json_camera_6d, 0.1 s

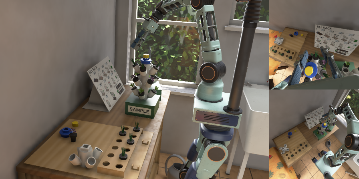R 4 -273 1687, -59 80 12, -31 -36 88, 54. Base. Camera 790, 5 -93 -36
{"arm": {"position": [0.004, -0.273, 1.687], "rotation": [-0.745, -0.480, -0.463, -0.311, -0.364, 0.878], "gripper": 0.054}, "base": [0.000, 0.000, 0.000]}

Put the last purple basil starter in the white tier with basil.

{"arm": {"position": [-0.025, -0.246, 1.648], "rotation": [-0.736, -0.470, -0.488, -0.344, -0.361, 0.867], "gripper": 0.054}, "base": [0.000, 0.000, 0.000]}
